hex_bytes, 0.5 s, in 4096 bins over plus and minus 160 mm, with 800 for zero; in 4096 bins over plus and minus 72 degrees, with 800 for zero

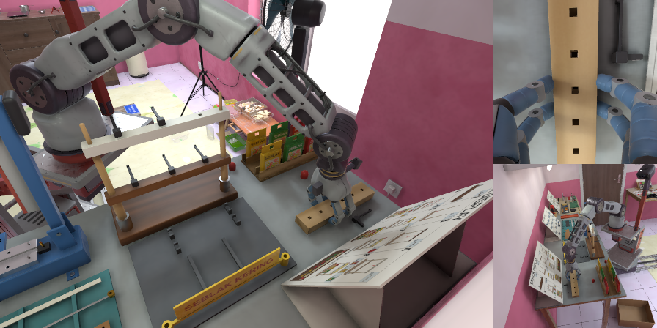R 227 548 478, 18 98 11, 52 0 -85, 44, tips 18 -29 146, 18 30 146, -18 30 146, -18 -30 146. Base. Camera 572, 1 64 77, 100 -1 0

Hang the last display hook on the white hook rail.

7F9701815800800800C56800800800800800800800800800800800800800800800
